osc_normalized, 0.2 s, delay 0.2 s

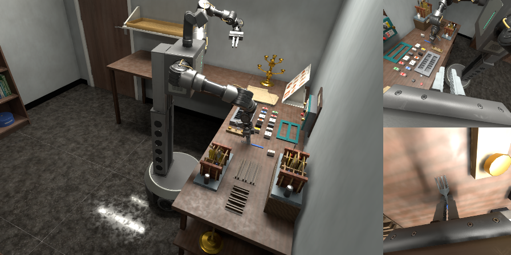R 549 -101 14, 26 -4 -97, 16 99 0, 5. L 312 465 487, 6 -79 -60, -100 -5 -2, 15. Base. Camera 430 -1484 1063, -17 79 -58, 97 25 6

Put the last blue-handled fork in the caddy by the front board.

[0.000, -0.005, 0.115, 0.003, -0.001, -0.013, 1.00, 0.000, 0.000, 0.000, 0.000, 0.000, 0.000, 0.73, 0.000, 0.000, 0.000]
